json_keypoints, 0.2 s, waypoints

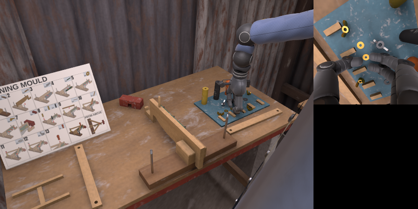R 676 -608 830, 0 -1 -100, 82 -58 0, 13, tips 0 -19 158, 15 17 159, -15 17 159. Base. Camera 58 247 1593, 67 -45 -59, -58 -82 -3
{"arm": {"points": [675.8, -607.0, 950.5, 662.1, -598.0, 830.4, 689.3, -617.3, 830.5], "thumb": [0.0, -18.8, 158.0], "index": [15.2, 17.1, 159.4], "middle": [-15.2, 17.1, 159.4]}, "base": [0.0, 0.0, 0.000]}

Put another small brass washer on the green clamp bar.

{"arm": {"points": [675.2, -606.6, 947.8, 661.0, -597.0, 827.7, 689.7, -617.4, 827.9], "thumb": [0.0, -19.5, 158.5], "index": [15.2, 18.1, 159.8], "middle": [-15.2, 18.1, 160.4]}, "base": [-0.1, 0.0, 0.000]}
